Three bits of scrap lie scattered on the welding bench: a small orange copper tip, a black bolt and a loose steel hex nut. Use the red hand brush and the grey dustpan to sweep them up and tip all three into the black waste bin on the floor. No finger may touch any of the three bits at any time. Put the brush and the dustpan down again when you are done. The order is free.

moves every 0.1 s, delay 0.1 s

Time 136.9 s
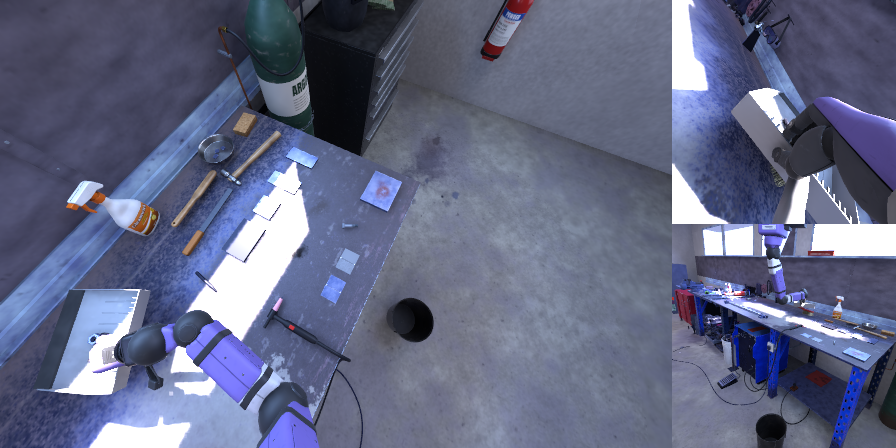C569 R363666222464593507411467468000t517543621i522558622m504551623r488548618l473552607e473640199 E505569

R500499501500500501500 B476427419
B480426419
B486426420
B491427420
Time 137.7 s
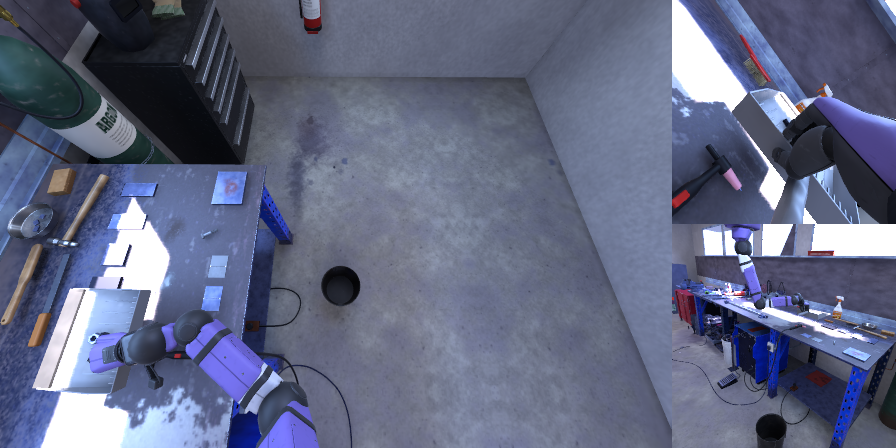C569 R363666222464593506411467468000t517543621i522558622m504550623r488548618l473552607e473640199 E505569

B510441426
B512445429
B514449431
B516453433
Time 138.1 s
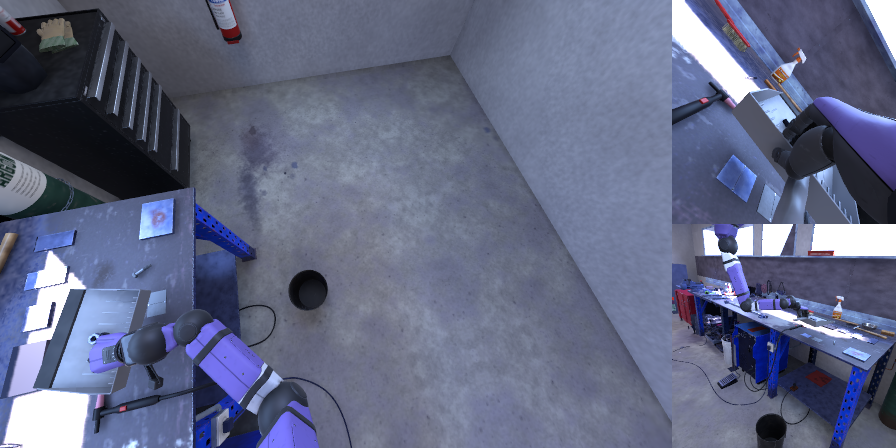C569 R363666222464593506411467468000t517543621i522558622m504550623r488548618l473552607e473640199 E505569

B517458434
R499499500500500501500 B517462437
B517466440
B517470443
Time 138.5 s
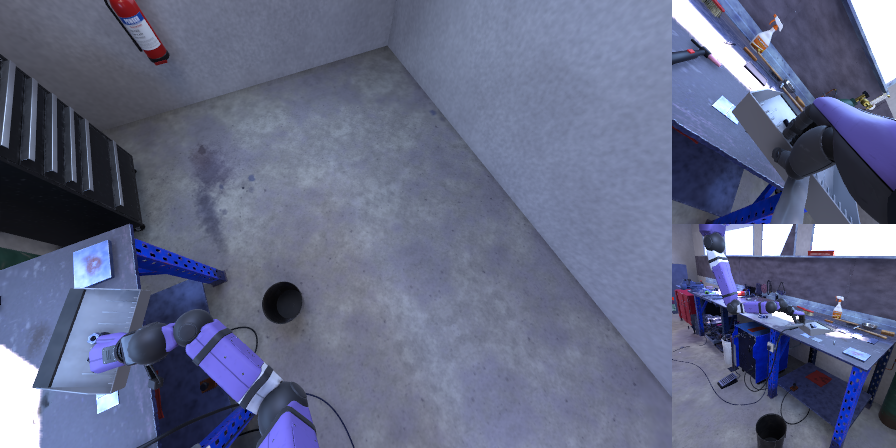C569 R363666222464593506411467469000t517543621i522558622m504550623r488548618l473552607e473640199 E505569

B517474445
Rm502483489r501495497 B516477448
R500498500 B515480452
B514483455
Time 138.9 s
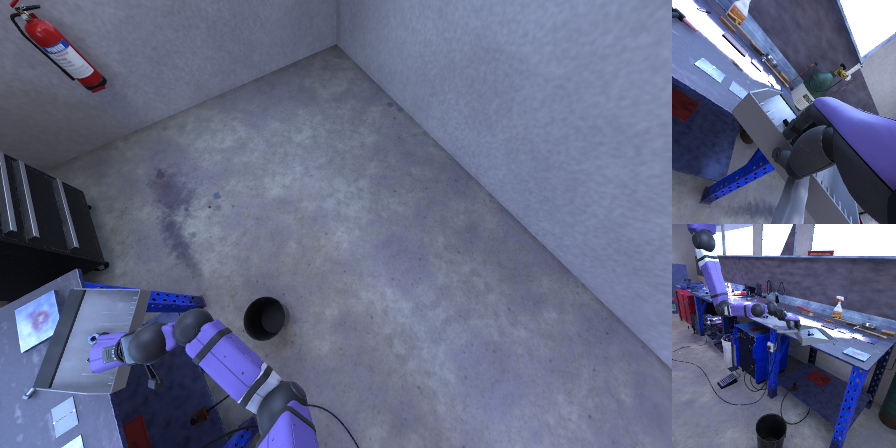C569 R363666222464593506411467469000t517543621i522558622m504550623r488548618l473552607e473640199 E505569

B513486458
B512488462
B510489465
B508491469
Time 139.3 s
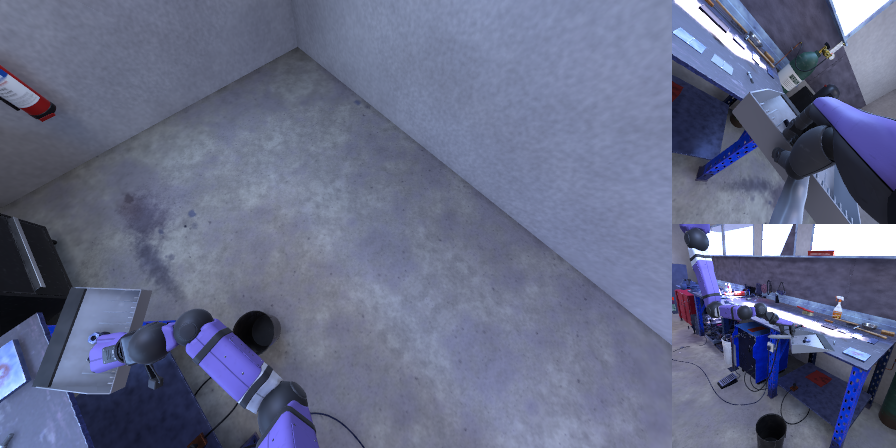C569 R363666222464593506411467469000t517543621i522558622m504550623r489548618l473552607e473640199 E505569

R500499499501500501500 B508494472
B507495476
R499499500502500501500 B505495480
B504497484
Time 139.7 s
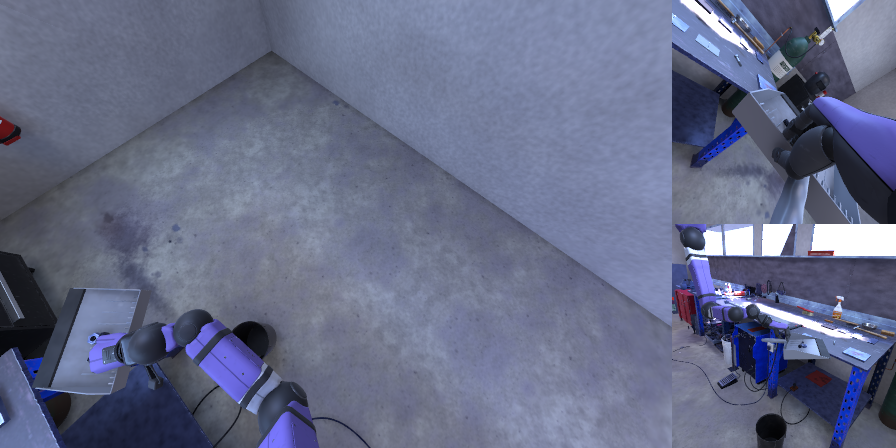C569 R363666222463593506411467468000t517543621i522558622m504550623r489548618l473552607e473640199 E505569

R499498500 B503498488
B502498492
R501499500 B501499496
hold
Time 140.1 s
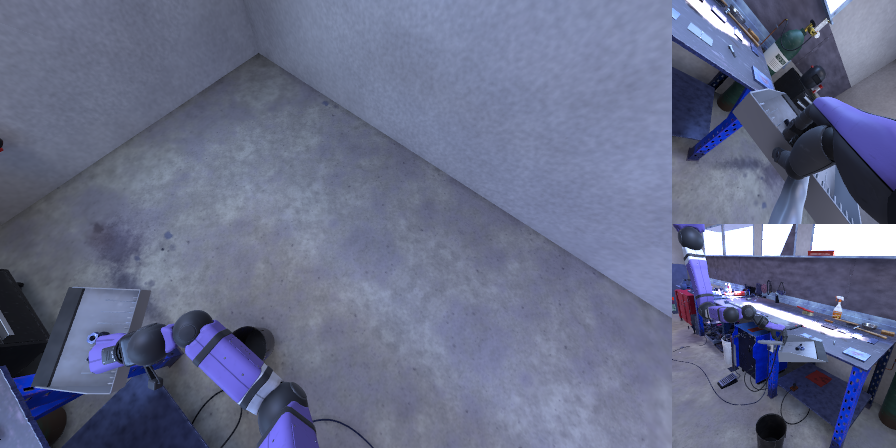C569 R363666222464593507411468468000t517543621i522558622m504550623r489548617l473552607e473640199 E505569

hold
E502500
E515500
E539500
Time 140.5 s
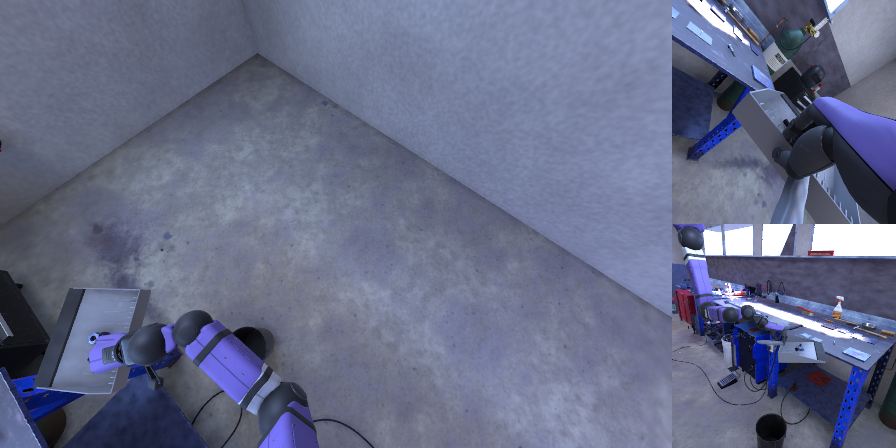C569 R363666222464593507411468468000t517543621i522558622m504550623r489548617l473552607e473640199 E505569

E572500
E603500
E630500
E648500
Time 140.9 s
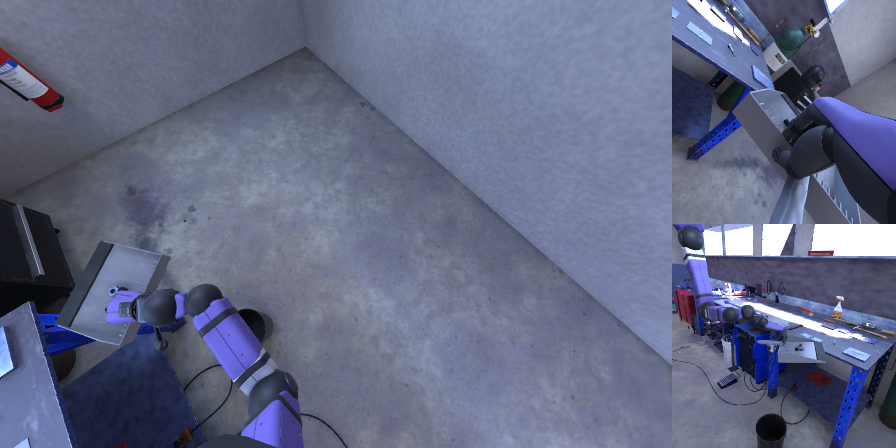C569 R365666256466593516406468491000t517543621i522558622m504550623r489548617l473552607e466640207 E519569

E656500
E654500
E641500
E619500
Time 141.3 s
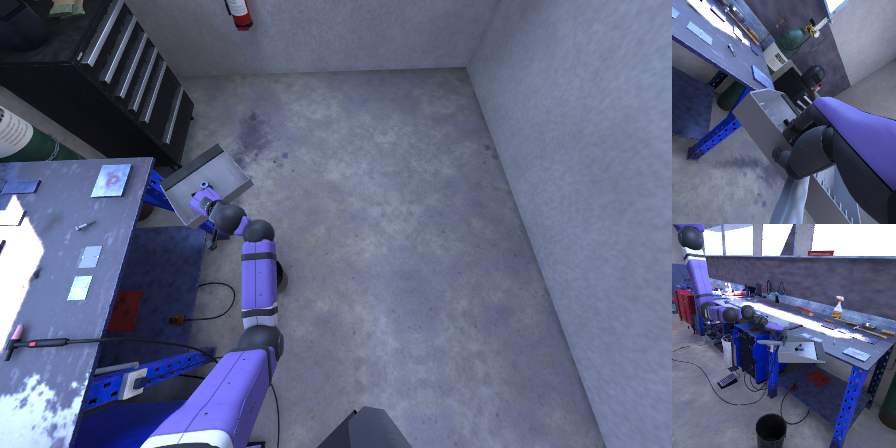C569 R407666332483593533419468549000t517543621i522558622m504550623r489548617l473552607e458640232 E556569

E589500
E555500
hold
hold
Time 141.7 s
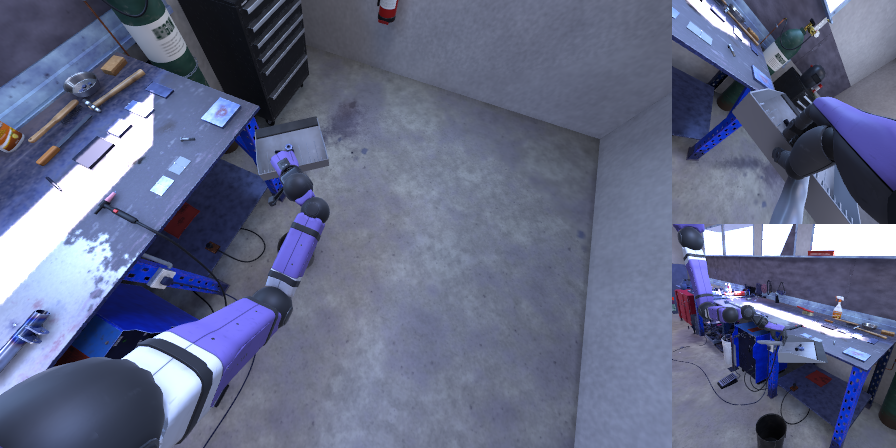C569 R458666362498593537448468579000t517543621i522558622m504550623r489548617l473552607e462640249 E581569

Rr501494497
hold
hold
hold
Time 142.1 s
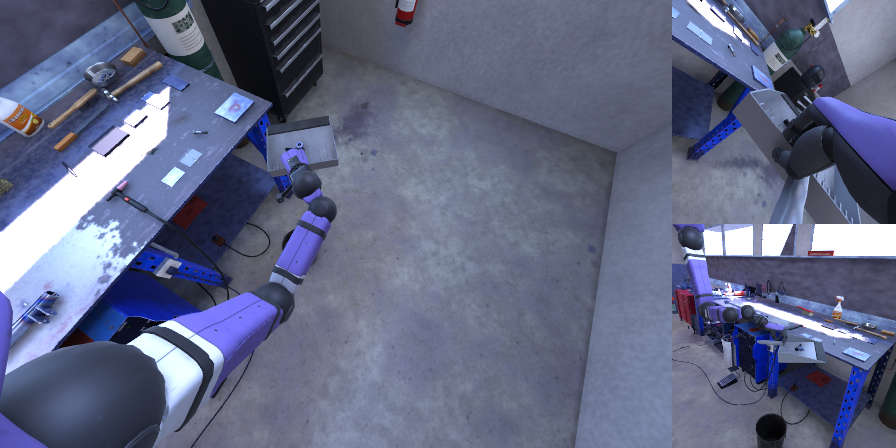C569 R463666363500593537451468581000t517543621i522558622m504550623r489548617l473552607e463640251 E583569

R500499500
R500501500
R500506500e500507500
R500511500e500513501
R500516500e500519501
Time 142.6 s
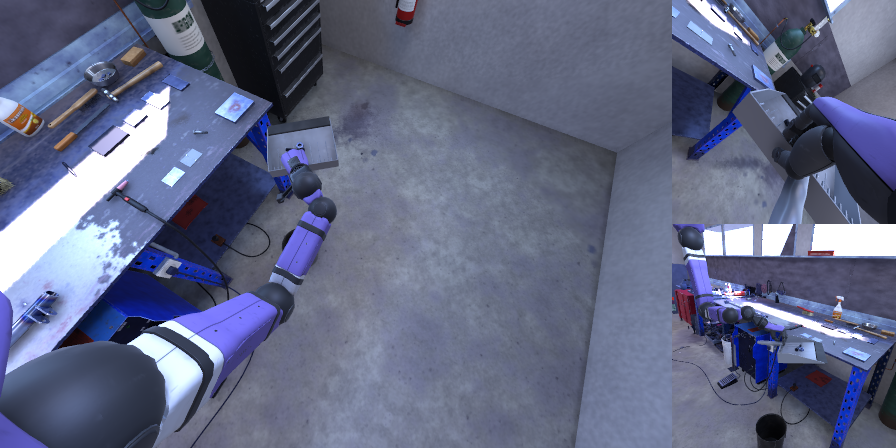C569 R463667363500593537451468581000t517543621i522558622m504550623r489548617l473552607e463640251 E583569

R500519500e500521500
R500524500e499522499
R500525500e499521498
R500522500e499521499
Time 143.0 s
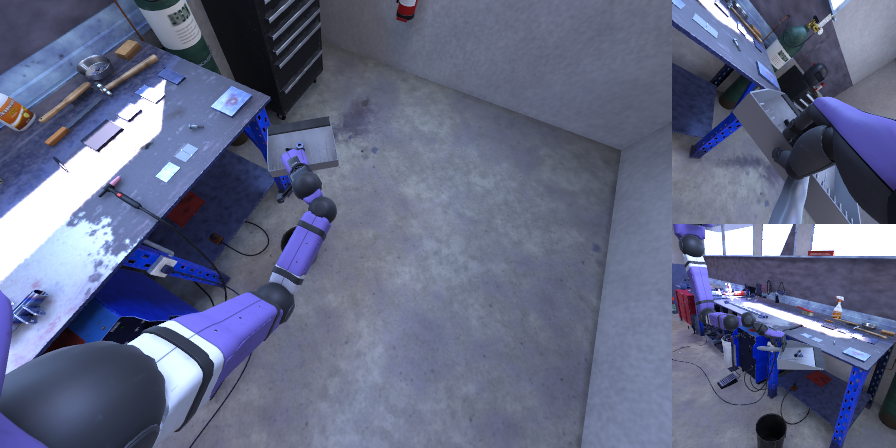C569 R463667363500593537451468581000t517543621i522558622m504550623r489548617l473552607e463640251 E583569

R500520500e500521500
R500520500e500521500
R500518500e500521500
R500519500e500521500
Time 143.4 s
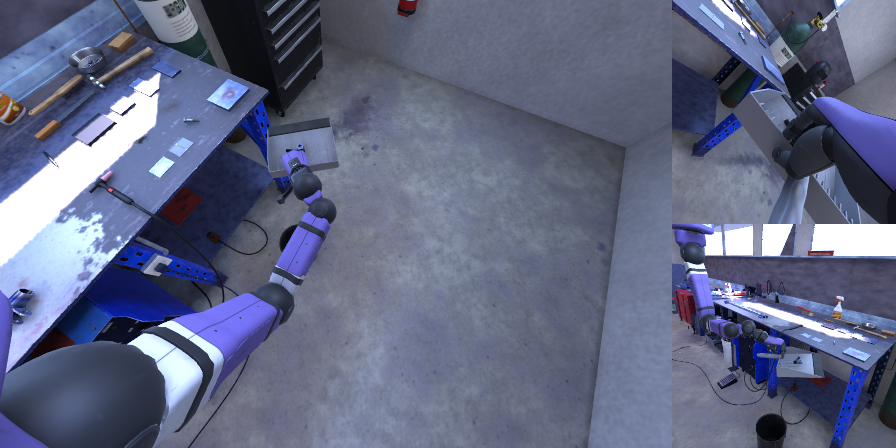C569 R463668363500593537451468581000t517543621i522558622m504550623r489548617l473552607e462640250 E583569

R500520501e500521500
R500519500e500521500
R500519500e500521500
R501520500e500521500
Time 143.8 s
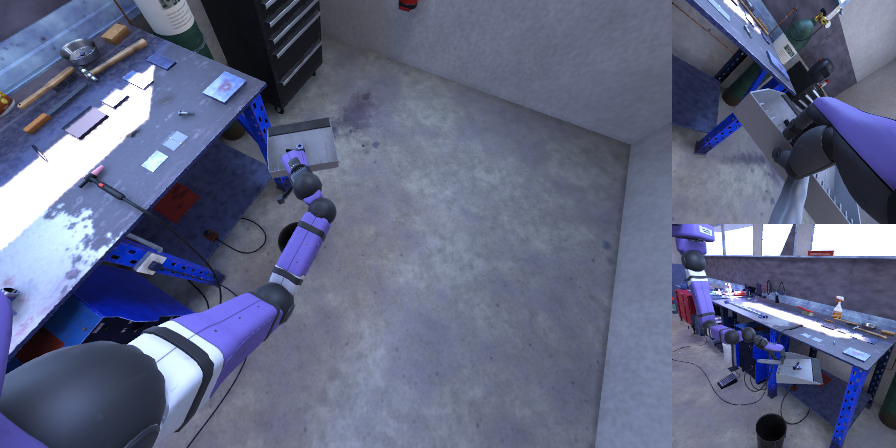C569 R463668363500593537451468581000t517543621i522558622m504550623r489548617l473552607e462640250 E583569

R500520500e500521500
R500520500e500521500
R500519500e500521500
R500519500e500521500
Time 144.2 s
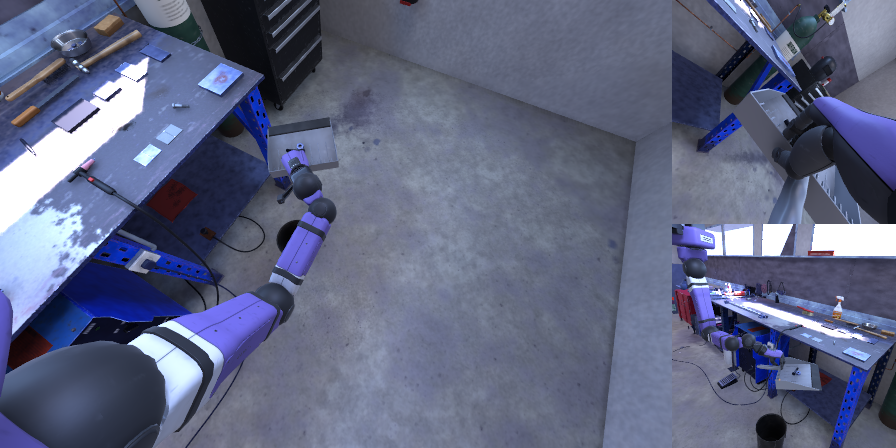C569 R463668363500593537451468581000t517543621i522558622m504550623r489548617l473552607e462640250 E583569

R500519500e500521500
R500519500e500521500
R500519500e500521500
R500518500e500521500
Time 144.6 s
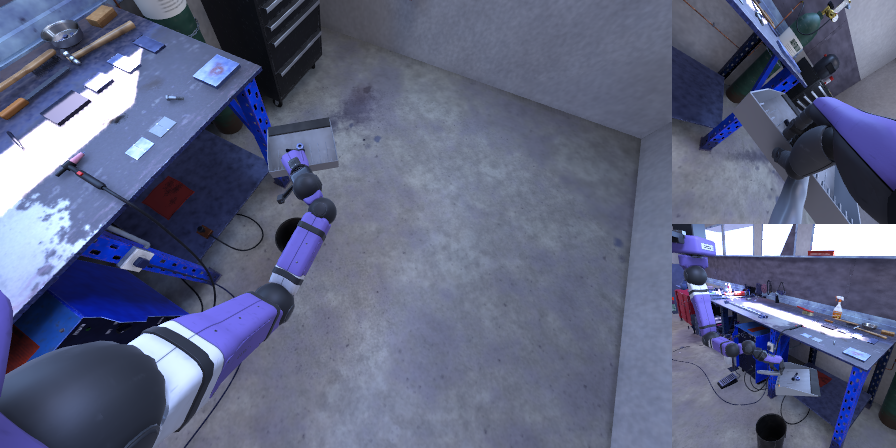C569 R463668363500593537451468581000t517543621i522558622m504550623r489548617l473552607e462640250 E583569

R500514500e501520501
R500508501e501514501
Re500506501
hold
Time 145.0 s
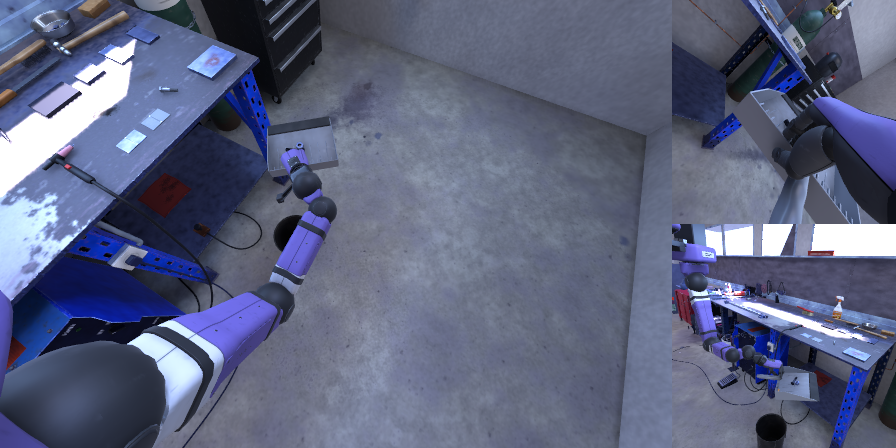C569 R463666363500593537451468581000t517543621i522558622m504550623r489548617l473552607e463640251 E583569

hold
hold
hold
R499505494
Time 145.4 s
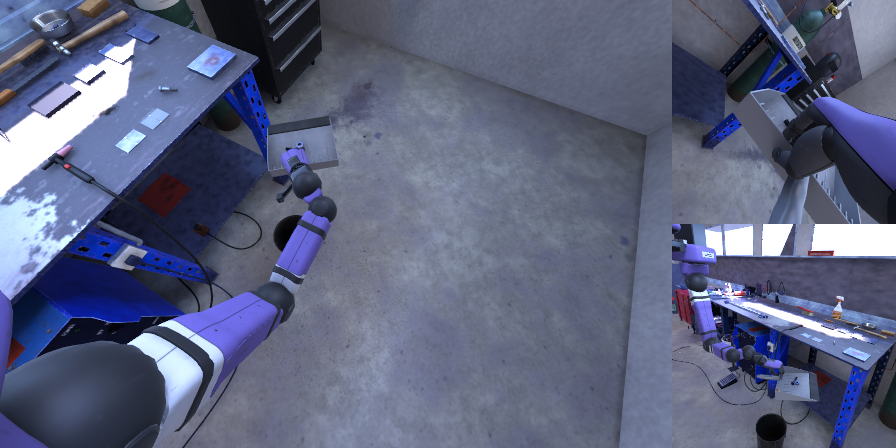C569 R463667364500593537451468581000t517543621i522558622m504550623r489548617l473552607e463640251 E583569

R497512488501500500500
R495521478500499500500
R494527472500498500500
R492533466500498500500
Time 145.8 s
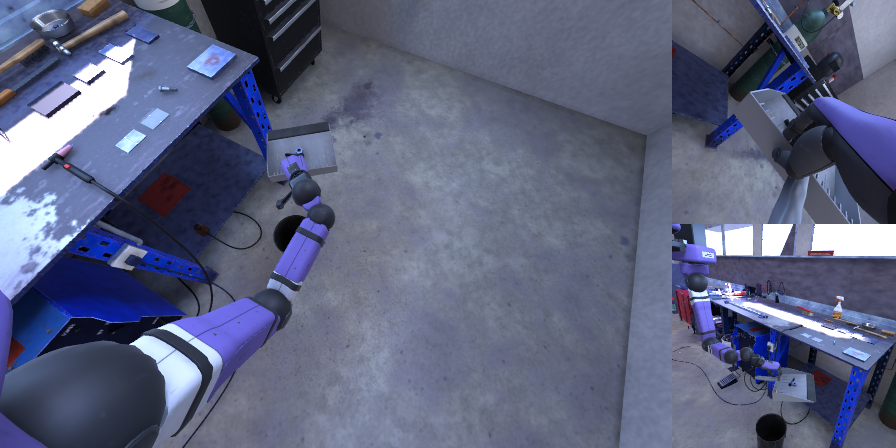C569 R462672359499593537451468581000t517543621i522558622m504550623r489548617l473552607e461641246 E583569

R491537462499499501500
R491538461499499501500
R491537462500498500500
R491538462500498500500
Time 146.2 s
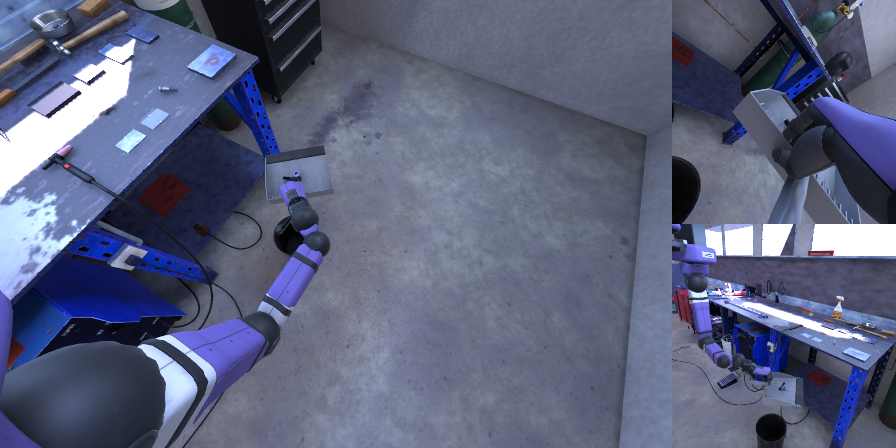C569 R458687343497594534449469580000t517543621i522558622m504550623r489547617l473552607e454644232 E583569

R491538462499498500500
R492537462499498500500
R492537462499498501500
R491538461
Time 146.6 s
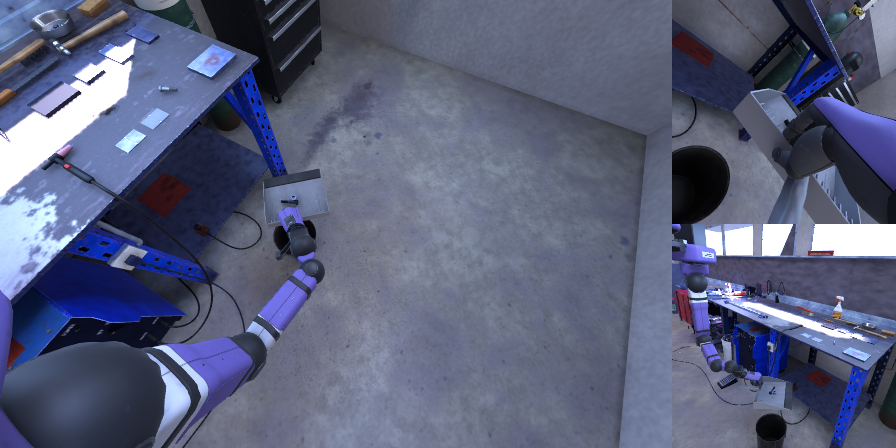C569 R455704327496594532447470579000t517543621i522558622m504550623r489547617l473552607e447644222 E583569

R490538461499499500500
R490537462499498500500
R491537462
R492537462499498501500
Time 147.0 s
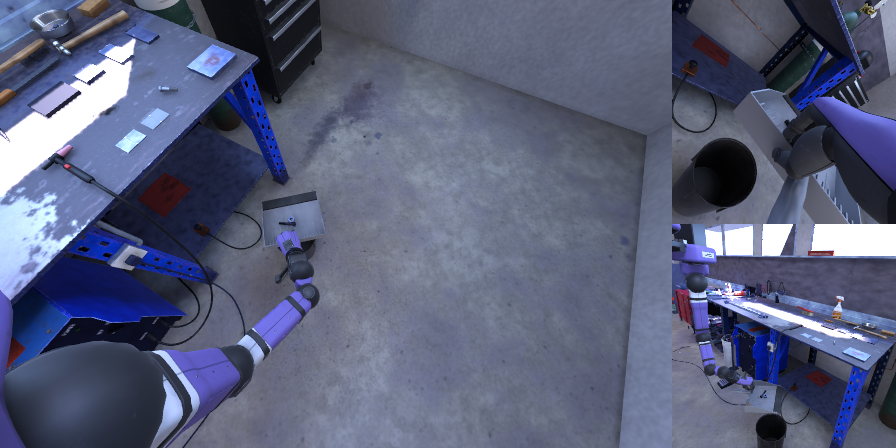C569 R451721310494595530446472579000t517543621i522558622m504550623r489547617l473552607e441643216 E583569

R490538462498498501500
R492537465497498500500
R494534469495497499500
R500524483492495497500
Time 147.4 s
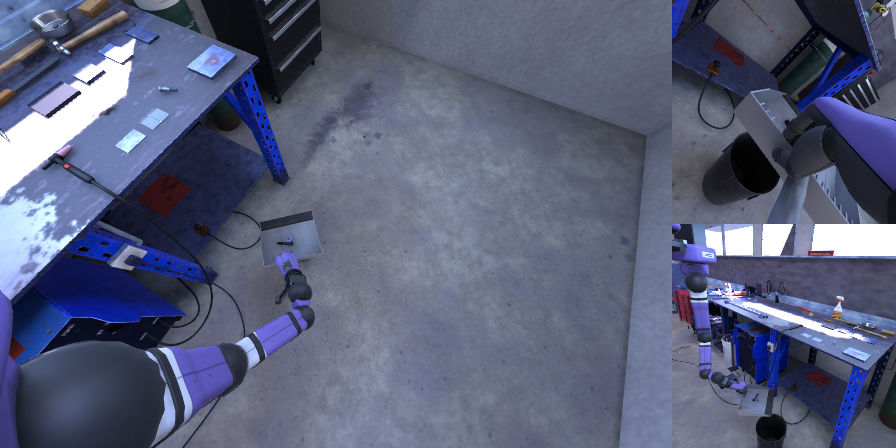C569 R447737294493596527444474579000t517543621i522558622m504550623r489547617l473552607e438643218 E583569

R506515498488495495500i499484494m502484490
R510512509487494493500
R510512511487494493500
R509510513487494494500
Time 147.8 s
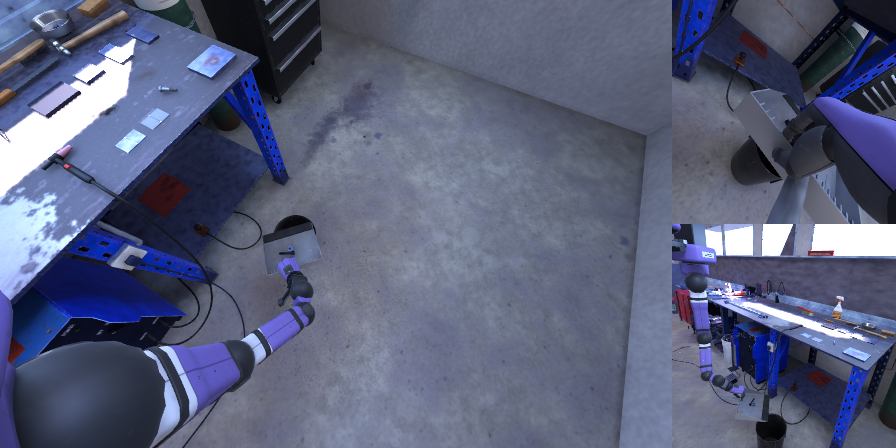C569 R449747290497599510437490577000t517543621i522558622m504550623r489547617l473552607e443644219 E583569

R508507515488494494500i498486495r500494496
R507504516488493493500
R505501516488493492500
R504500518489494492500
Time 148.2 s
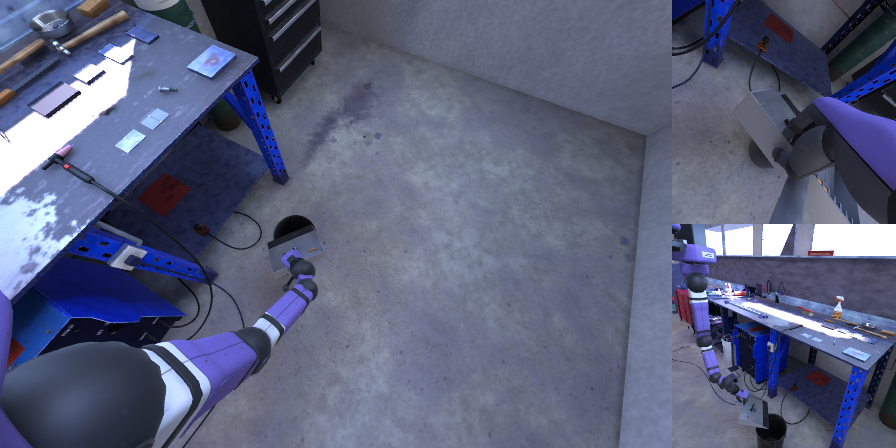C569 R453751295507599490430512571000t517543621i521558622m504550623r488548617l473552607e451644227 E583569

R503501519489494492500i499484494r501495497
R501500519490493492500
R498497519491493491500
R495494517492493489500
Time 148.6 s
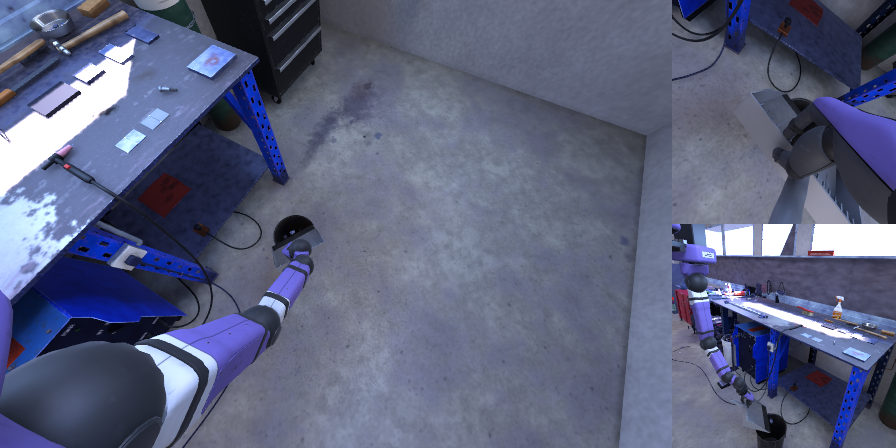C569 R454751302520595475426532560000t516543621i521558622m503551623r488548617l473552607e455643239 E583569

R493491516493492488500
R492490516494492488500
R491490515495492487500
R490490514496492487500
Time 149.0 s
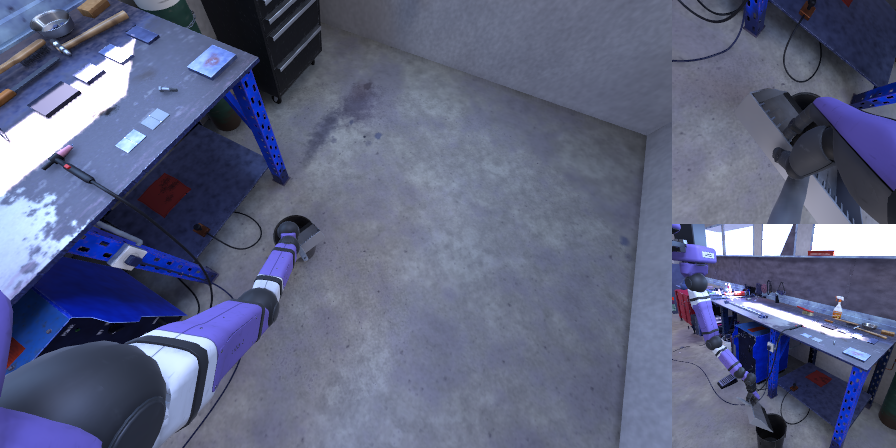C569 R453748309539586467427551547000t516543621i521558622m503551623r488548617l473552607e453641249 E583569

R488491511497492487500
R487493509498492487500
R487494507499491487500
R487494506499491487500
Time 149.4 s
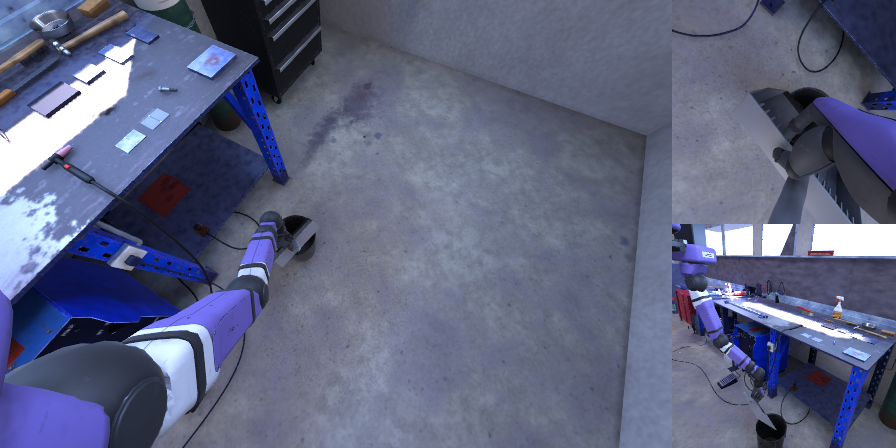C569 R448744314558575468434566535000t516543621i521557622m503551623r488548617l473552607e446639256 E583569

R488495505500492487500
R491496505500494490500
R494497503500496494500
R498498502500498497500
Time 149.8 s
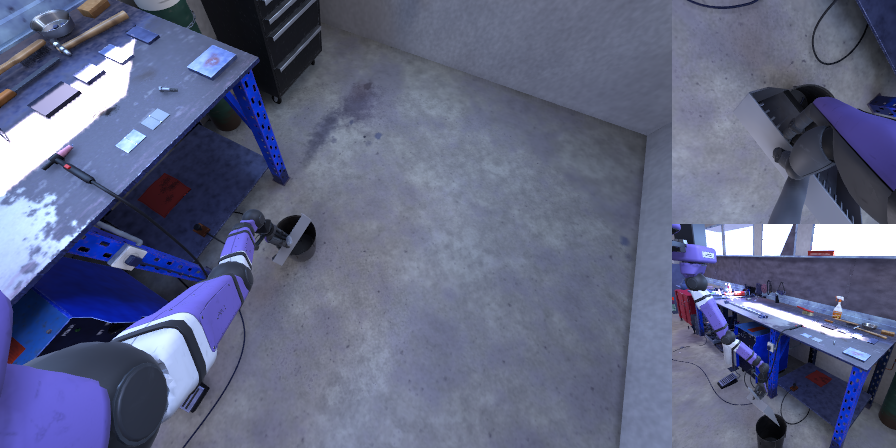C569 R444742316574563475443577527000t516543621i521557622m503551623r488548617l473552607e437635263 E583569

hold
hold
hold
hold
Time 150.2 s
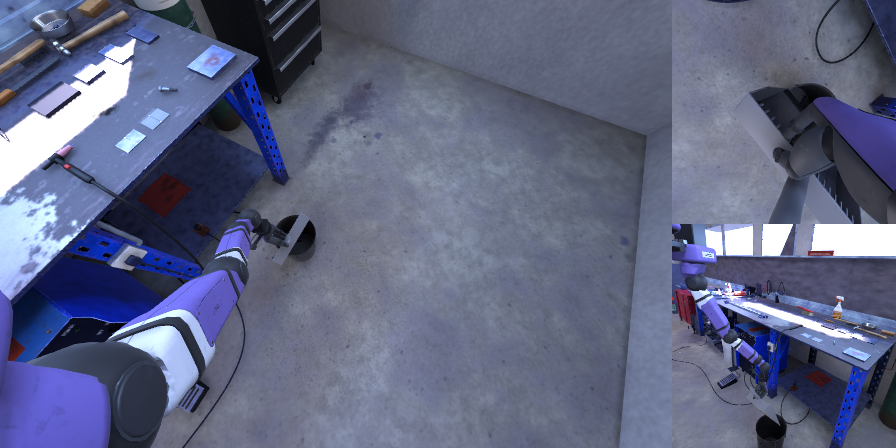C569 R444741316576561476444579526000t516543620i521557622m503551623r488549617l473552607e435634265 E583569

hold
R500500500
hold
R500500500
Ri499486495m502482489
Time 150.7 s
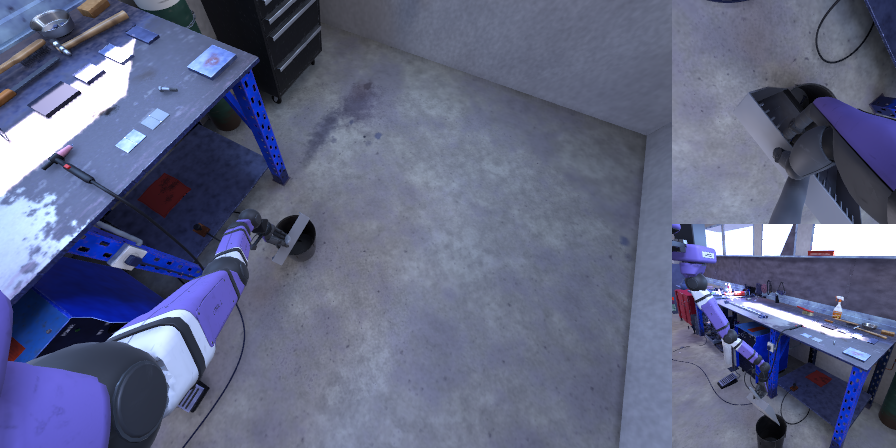C569 R444741316576561476444579526000t516543621i521557622m503551623r488549617l473552607e435634265 E583569

hold
hold
R501500498501501502500
R503499496502503505500
R506499491504505508500
